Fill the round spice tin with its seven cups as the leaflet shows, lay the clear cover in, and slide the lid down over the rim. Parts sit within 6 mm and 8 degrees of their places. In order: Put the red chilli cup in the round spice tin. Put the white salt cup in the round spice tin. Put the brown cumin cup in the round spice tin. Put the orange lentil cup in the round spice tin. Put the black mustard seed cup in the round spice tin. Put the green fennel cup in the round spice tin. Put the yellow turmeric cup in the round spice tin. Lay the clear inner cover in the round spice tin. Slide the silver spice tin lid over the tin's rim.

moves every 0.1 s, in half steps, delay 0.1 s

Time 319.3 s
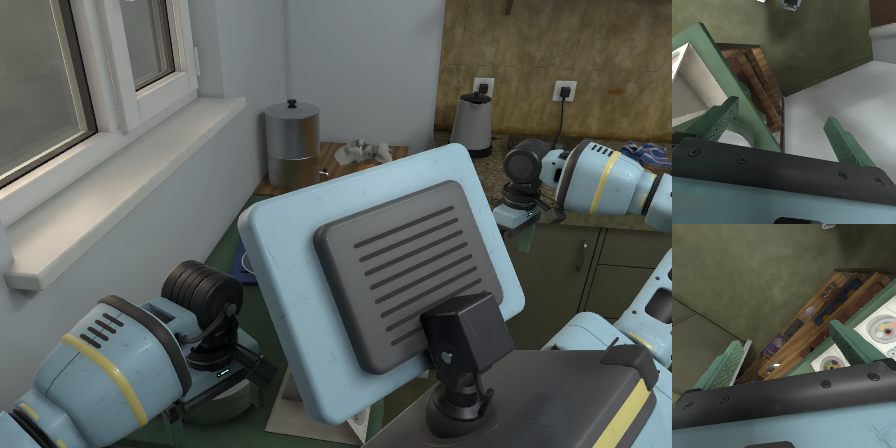C529 R588646479500600501428501431110e645600428 L461648376500600500428500431110e423609310

hold
R500496500 L500496500
R500488500e505502506 L500488500e493514512
R501476498e508496509 L501476498e488516519
R500466500e508486509 L500466500e492504517
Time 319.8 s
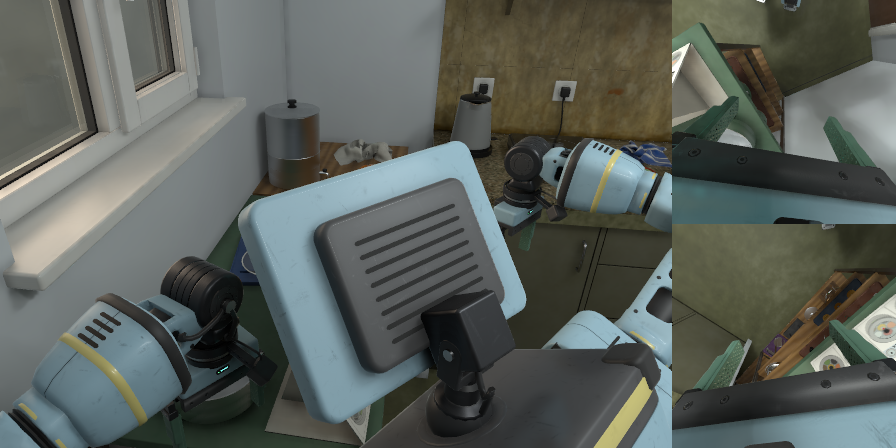C529 R588644479500600501428501431110e645600429 L461646376500600500428500431110e423611311

R500456500500500500500e504478508 L500456500502500501500e497494518
R500448500e502472507 L500448500e500488517
R500452500502500501500e502468504 L500452500e502482514
R500458500e503468502 L500458500e503476510
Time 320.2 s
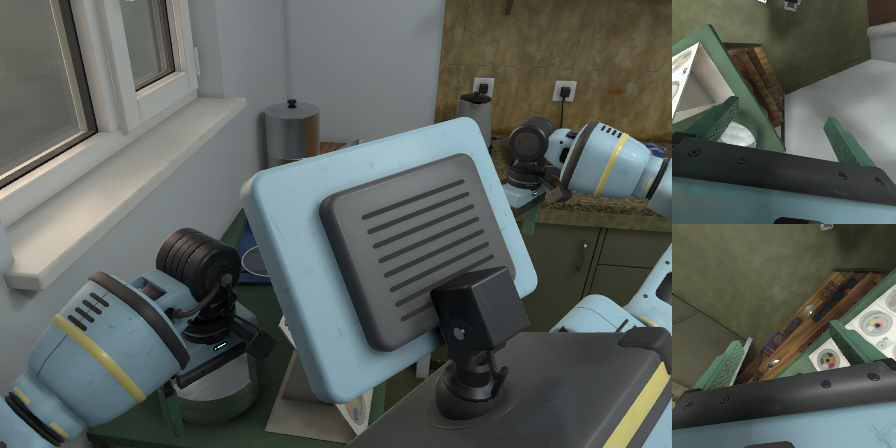C529 R588634479500600501428501431110e646596431 L461635376499600501427500431110e422610314

R501460498e503468502 L500460500e502474507
R501458498e502466504 L500458500e504472505
R500460500e502464504 L501460498e504472505
R500456500e502460501 L501456498500500503500e506468505
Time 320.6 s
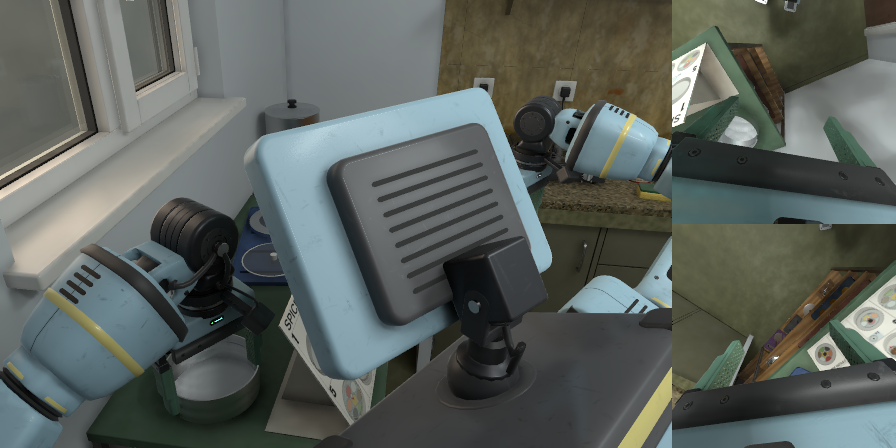C529 R588625479500600502428501431110e647588431 L461626376499600501428500431110e422604316

R500456500e502460501 L500456500e505468504
R500456500e503460500 L500456500e506468502
R500460500e504462501 L500460500e506468499
R501458498502500501500e506460499 L500458500e507466498
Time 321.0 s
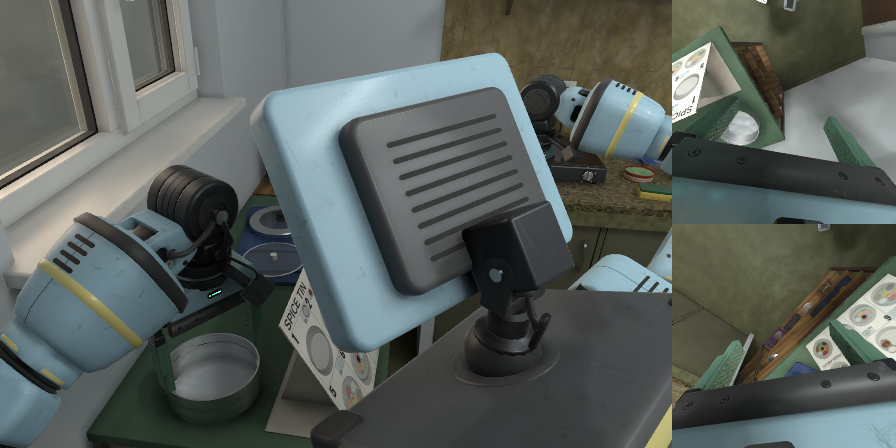C529 R588615479499600502428501431110e647580431 L461616376498600501427500431110e424597317

R501458498e504456498 L501458498e508464496
R501458498e501454498 L501458498e511464496
R500460500e501454498 L500460500e512466494
R499462502e501452498 L500462500e513464492
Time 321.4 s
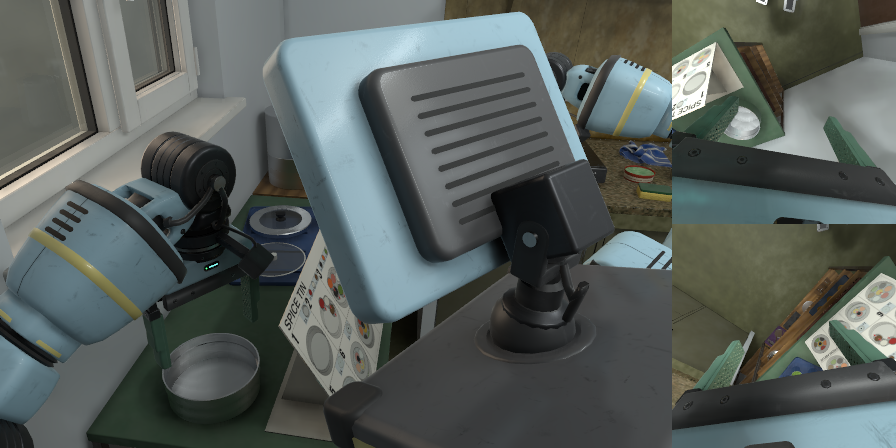C529 R588606479499600502428501431110e648570431 L462607375498600501428500431110e426589316

R499464502e500450497 L500466500e516462489
R500470500498500499500e500450497 L499472502e517464488
R499482502e497456500 L498482503498500499500e515472486
R498496503498500499500e496476502 L498496503e509488492
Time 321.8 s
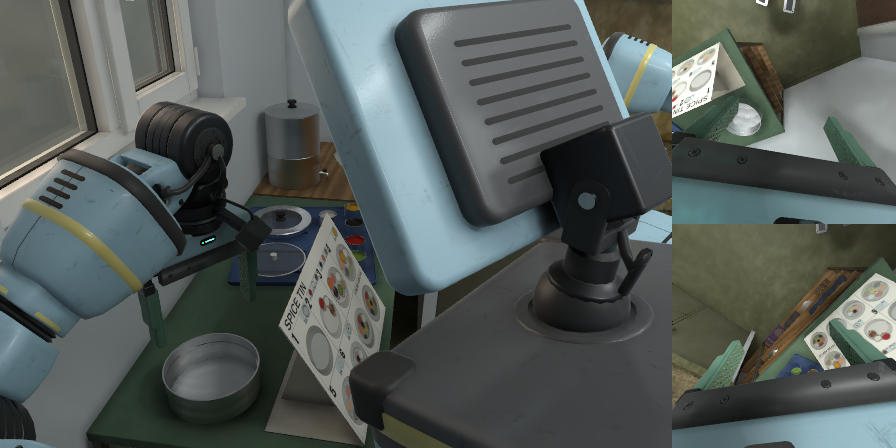C529 R588598479500600502427501431110e648559431 L461600376498600501428500431110e429581314

R498506503e496496505 L496506502500500497500
Re498504503 L497506500498500499500
hold
R501494498500500500500
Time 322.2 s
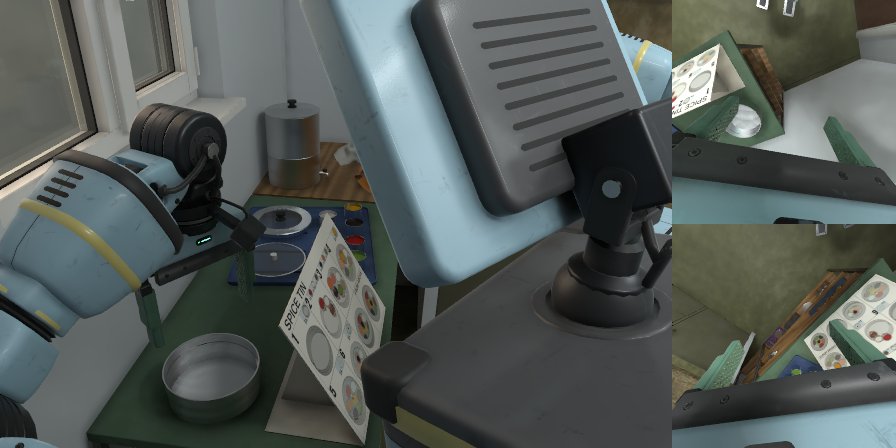C529 R588599479500600501428501431110e647557431 L461601376500600500427500431110e430580313

hold
B500499500
B502497499
B504493499
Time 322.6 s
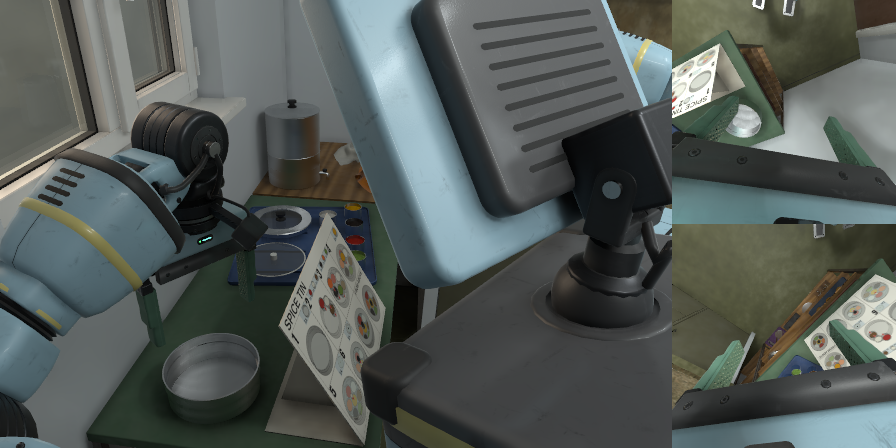C529 R588599479501600501428501431110e647556431 L461601376500600500427500431110e430580314

B506490498
L502498504 B508486497
B510483496
B512479496
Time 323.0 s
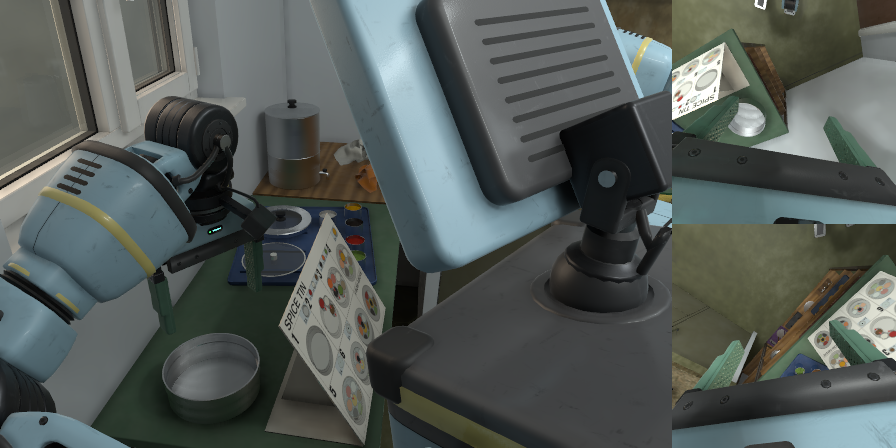C529 R590599485501600501427501432110e649556435 L463601382500600500427500432110e431580319

B514476496
B516474495
B517471494
B518469494
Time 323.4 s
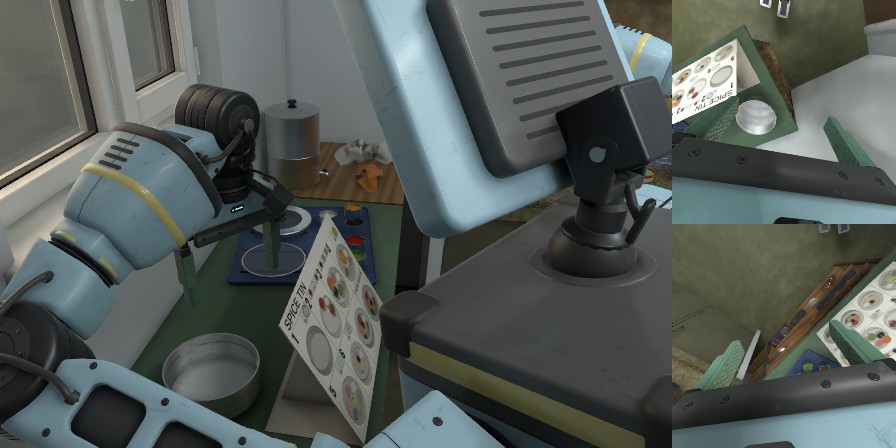C529 R596599496500600501426501433110e653556445 L467601396499600500426500433110e434580332

B519467494
B520465493
B521463492
B522462492
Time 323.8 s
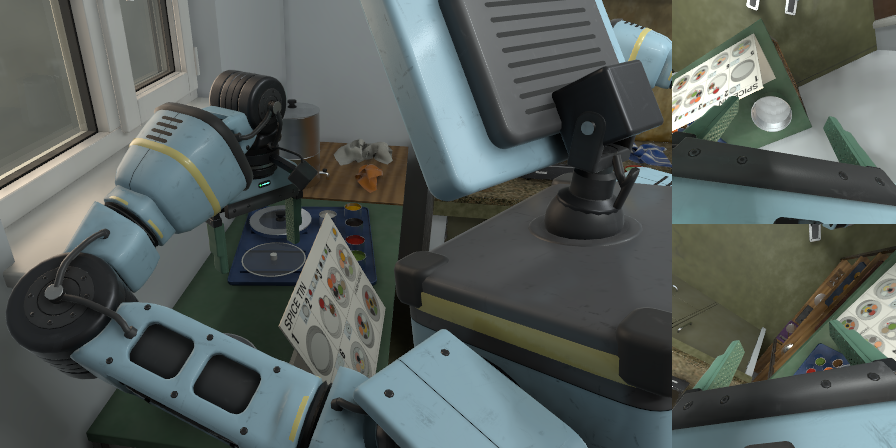C529 R604599512500600501425501434110e660556459 L473601414499600500425500434110e439580350

B522462493
B523461493
B523461492
B523461492
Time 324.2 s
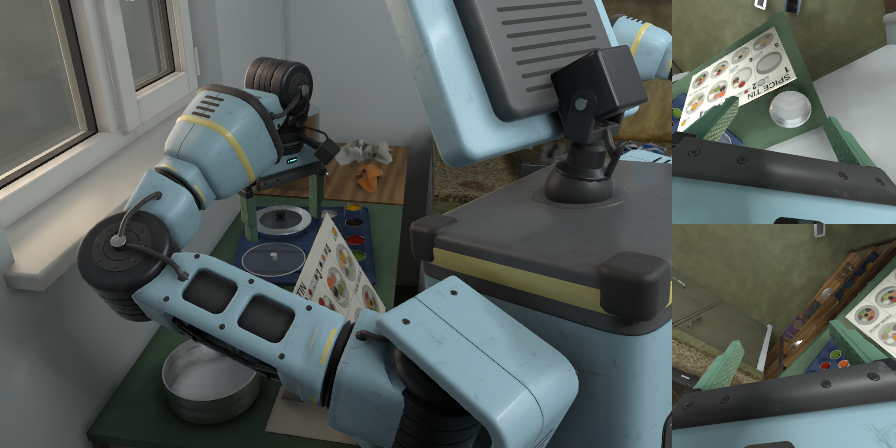C529 R614599529500600501423501436110e669556475 L481601434499600500423500436110e445580371

B522462492
B521463493
B521464493
B520465493
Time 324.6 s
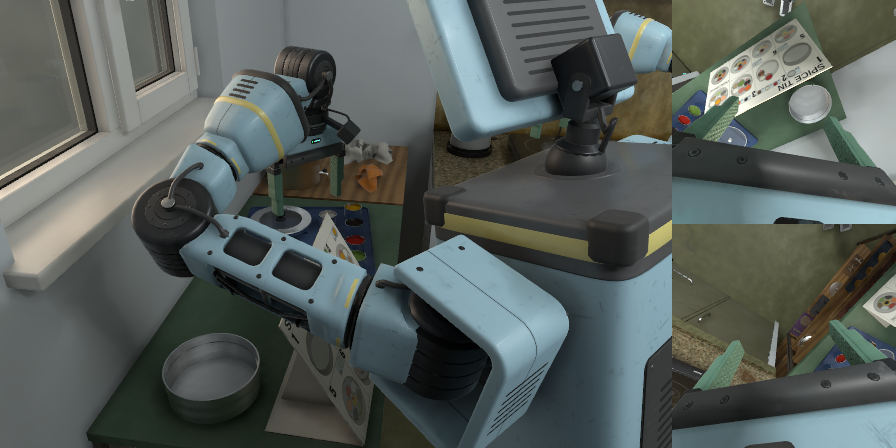C529 R624599546500600500422501438110e677556491 L489601455499600500422500438110e452580393

B519466493
B518468494
B517471494
B516474495
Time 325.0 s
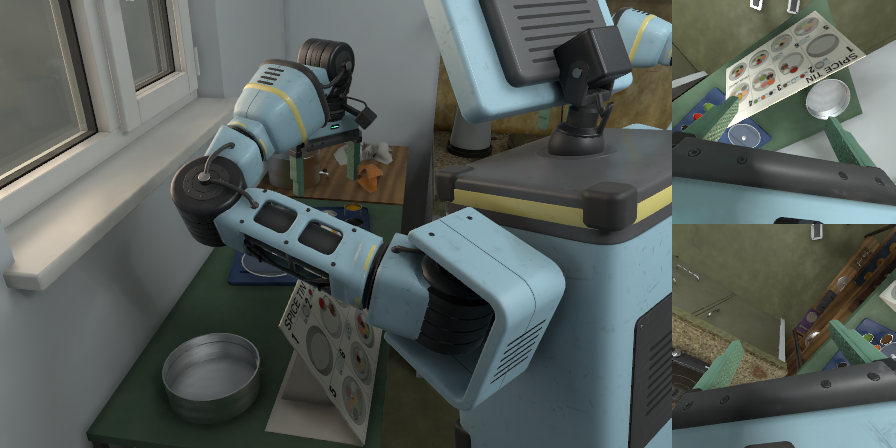C529 R633599561500600500421501439110e686556505 L496600472499600500420500439110e458580411

B514477495
B512480496
B510483497
B508486497
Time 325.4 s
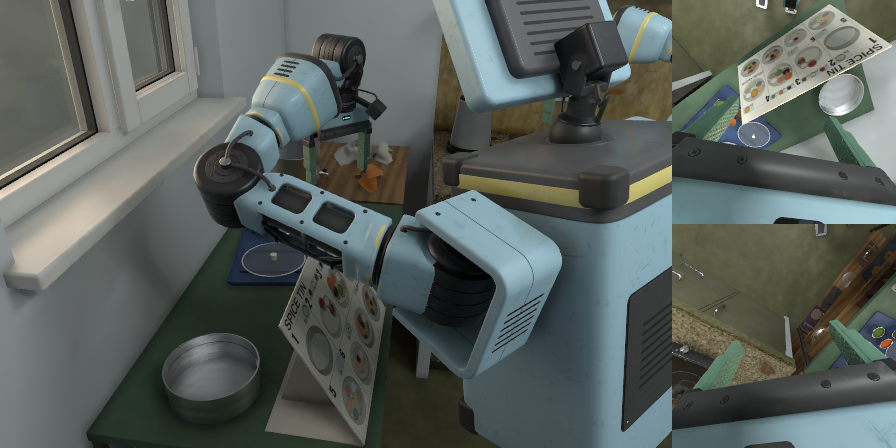C529 R639599571500600500420501440110e691556515 L501601484499600500420500440110e462580424

B506490498
B504493499
hold
B502498499
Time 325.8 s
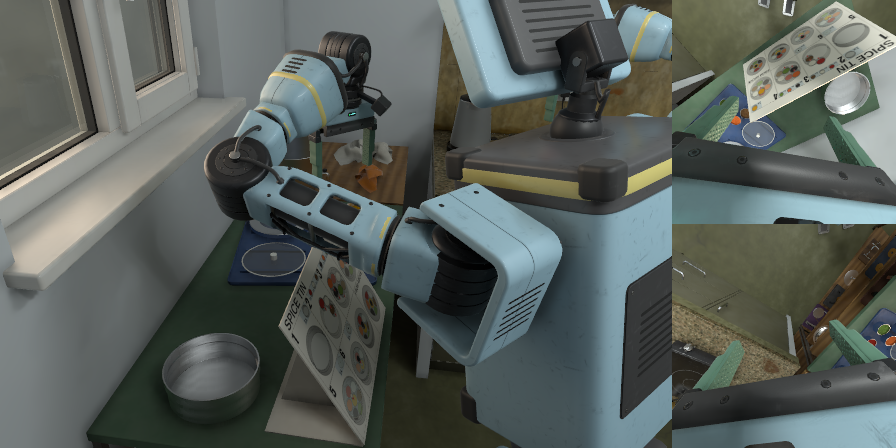C529 R642599575500600500419501441110e694556519 L503601489499600500419500441110e464580430

B506495498
B513490497
B520485496
B526481495
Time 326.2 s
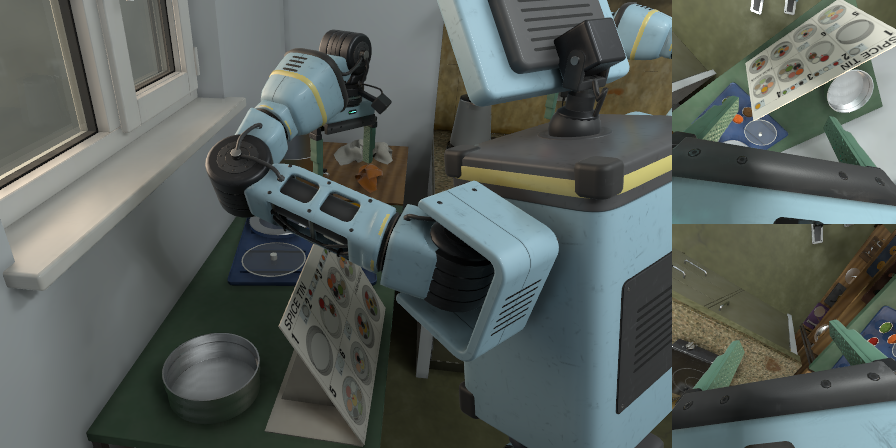C529 R643598578500600501419501441110e695556522 L503600493499600501419500441110e465580434

B530477494
B535474493
B539471492
B543468491
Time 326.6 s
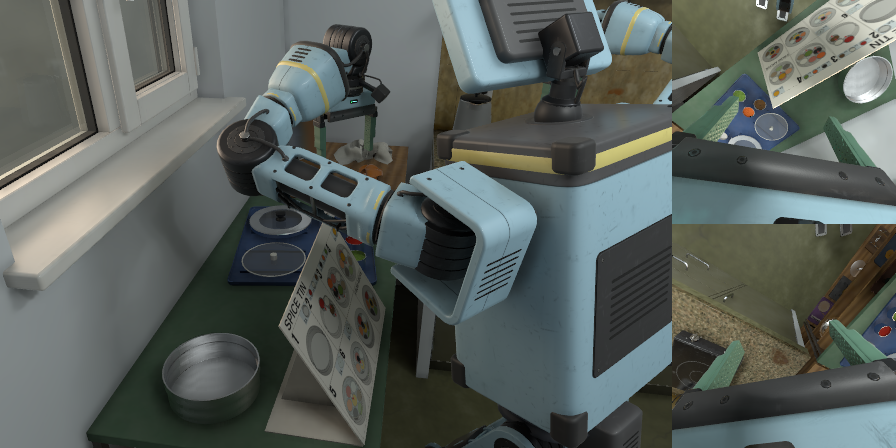C529 R646599595500600501418501443110e696556536 L505600512499600500418500443110e465580452

B545465491
B548463490
B549462490
B550462490
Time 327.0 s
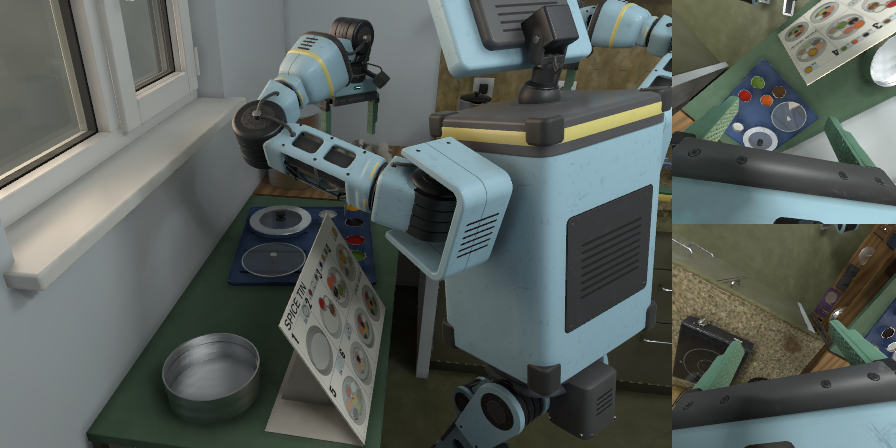C529 R651599619500600501416501445110e700556558 L508600540499600500416500445110e466580481

B550463490
B549463489
B547464490
B545466491
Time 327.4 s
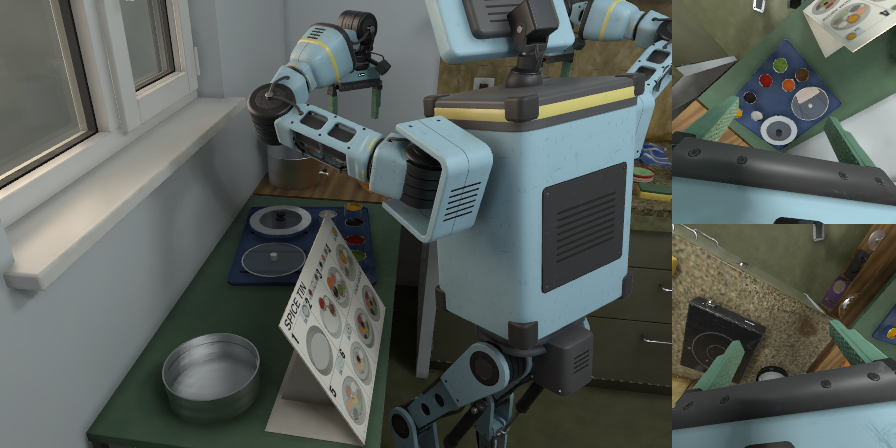C529 R657599644501600500415501448110e704556582 L512601570500600500415500448110e468580512

B542468491
B538471492
B534474493
B529478494
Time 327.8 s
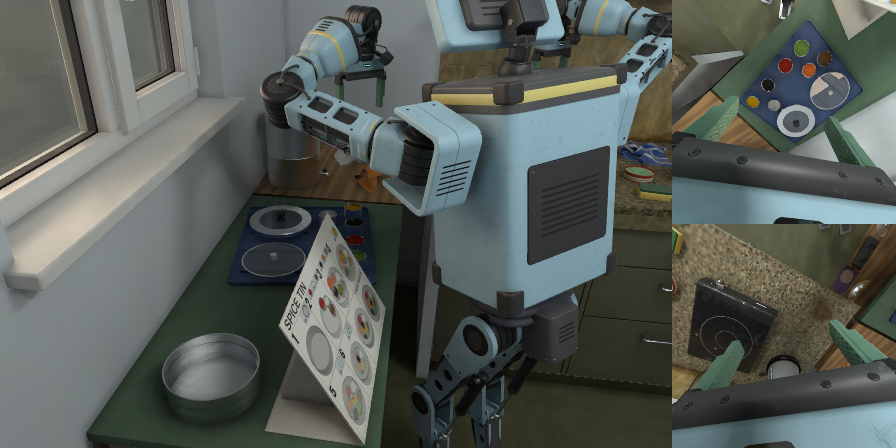C529 R663599665500600500413501450110e709556602 L516601595499600500413500450110e471580538

B524482495
B519486496
B513491497
B506495499
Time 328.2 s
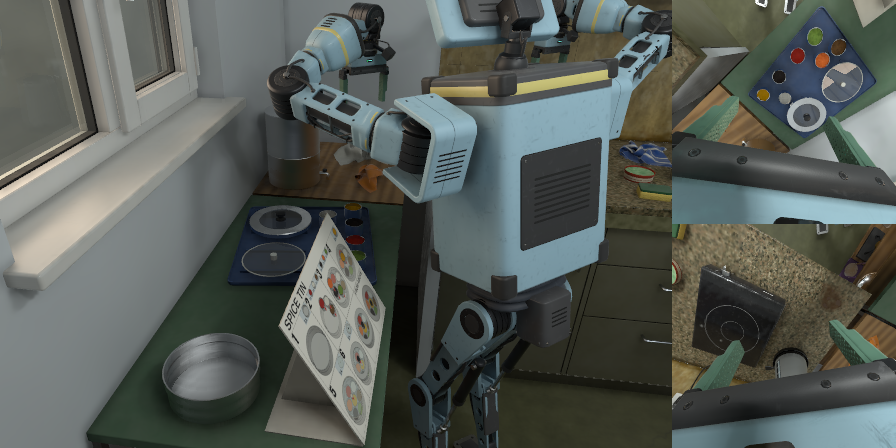C529 R667599676500600500413501451110e712556614 L518601608499600500413499452110e473580554

hold
hold
hold
hold
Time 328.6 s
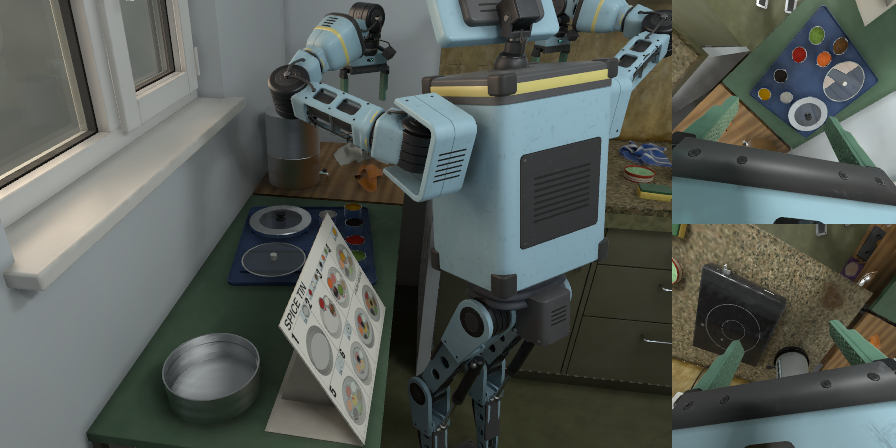C529 R667599677500600501413501451110e712556616 L519600608499600500413500452110e473580556

hold
hold
hold
hold
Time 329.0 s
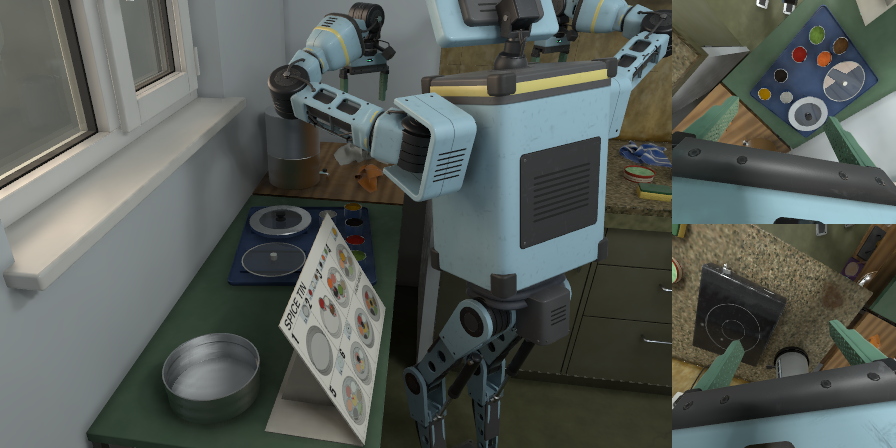C529 R667599677501600500413501451110e712556616 L519600609499600500413500452110e473580556

E509502
E533506
E566511
E599517
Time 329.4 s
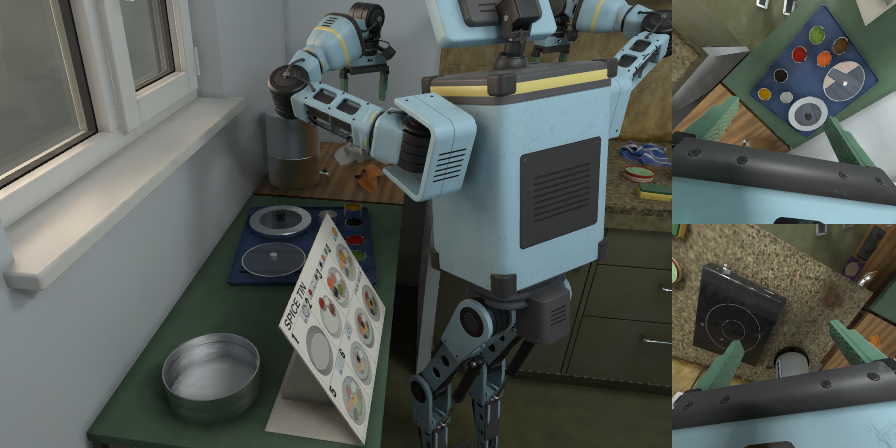C529 R667599677501600500413501451110e712556616 L519600609499600500413500452110e473580556

E623521
E635524
E633523
E615520
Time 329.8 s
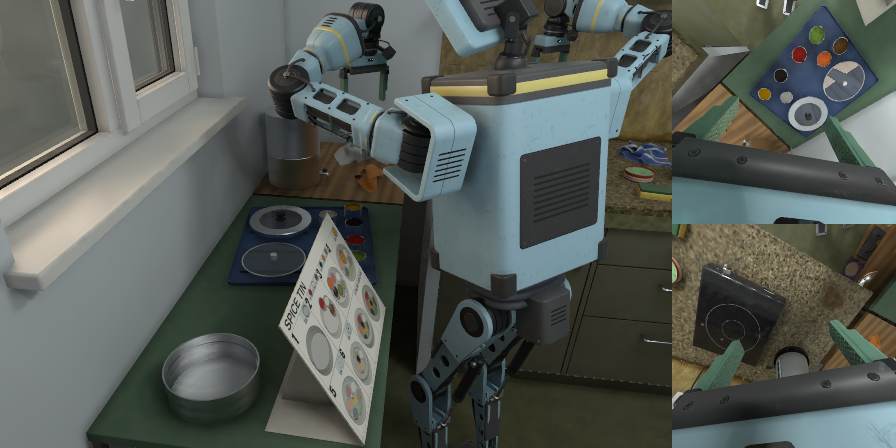C529 R667599677501600500413501451110e712556616 L519600609499600500413500452110e473580556

E585515
hold
hold
hold
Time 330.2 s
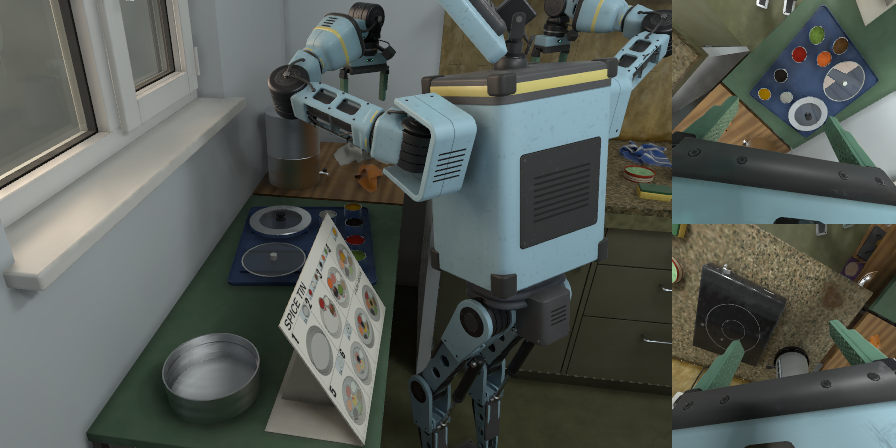C529 R667599677501600500413501451110e712556616 L519600609499600500413500452110e473580556

hold
hold
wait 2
L499524494500494500460e491502488
L497550488500488498460e484502473
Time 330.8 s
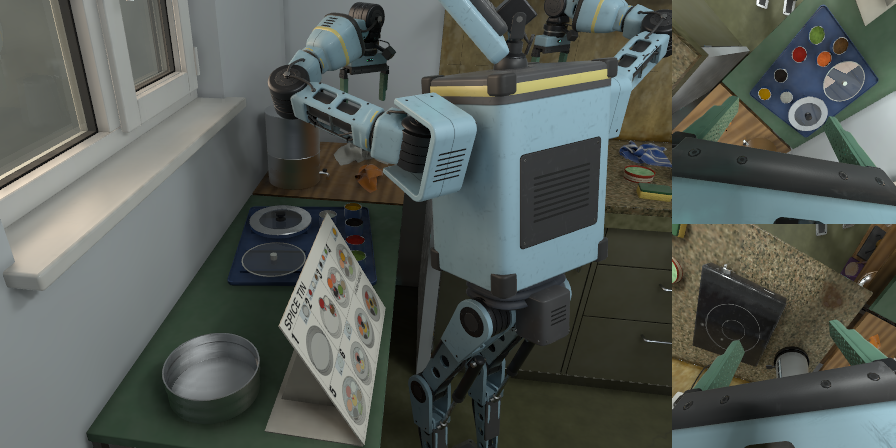C529 R667599677501600500413501451110e712556616 L519601609499600500413500451109e473580556

L496572482500482498460e477498460
L496582480500474500460e478492458
L495590479500470500460e480508465
L498584480500468500460e482526473
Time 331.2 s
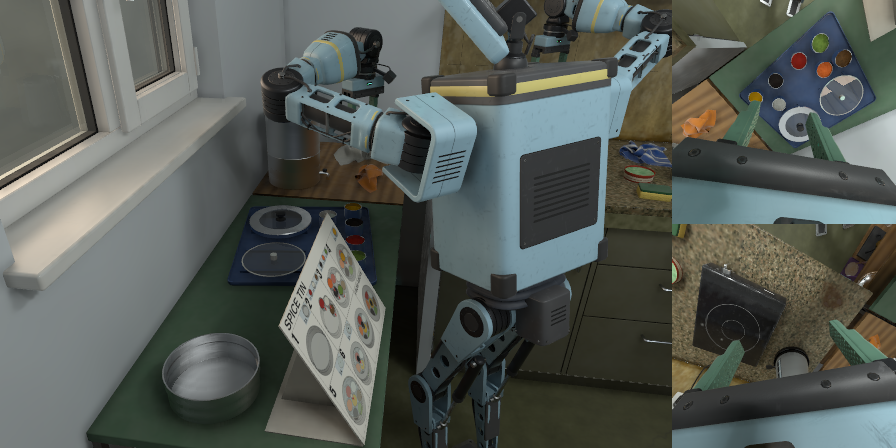C529 R667599677501600500413501451110e712556616 L518617605500600500422499438052e469580549

L498582480500466498471e485536479
L496576482500466500500
L496574482500468500500
L496574482500468500500
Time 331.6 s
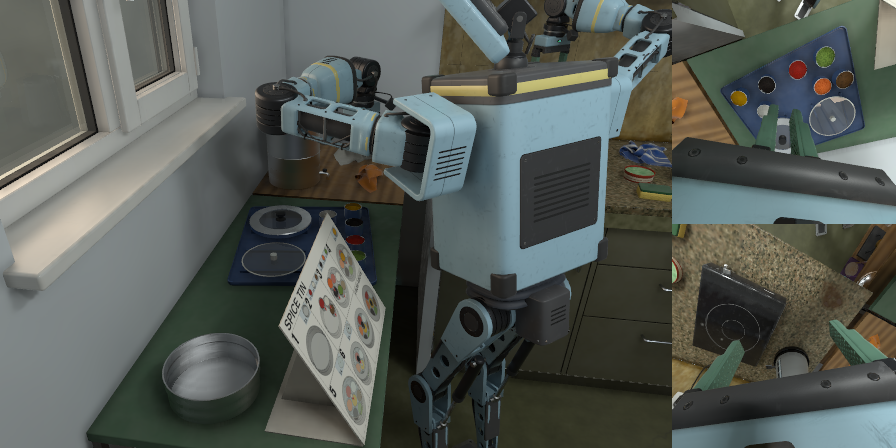C529 R667599677500600500413501451110e712556616 L517635601500600500440500420016e466586544

L496574482500468500500
L496574482500468500500
L496576480500468500500
L496578480500466500500
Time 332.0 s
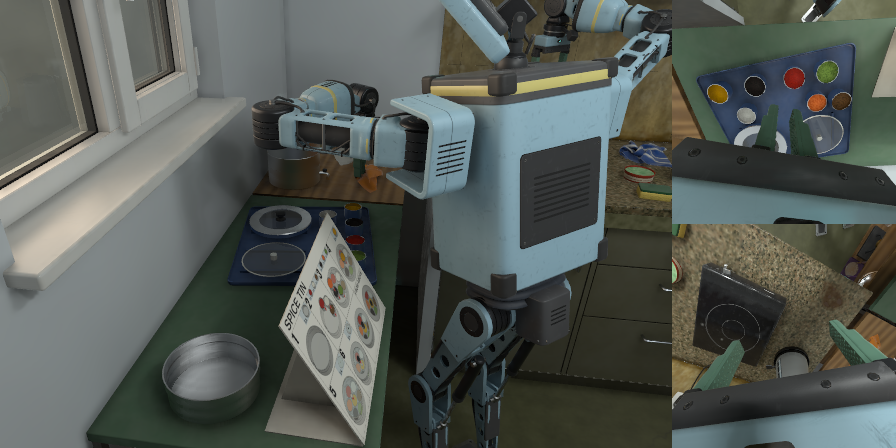C529 R667599677500600500413501451110e712556616 L516651597500600500461500408016e464594540

L496582480500466500500
L496588480500468502500
L496586480500474502500
L496578480500480500500
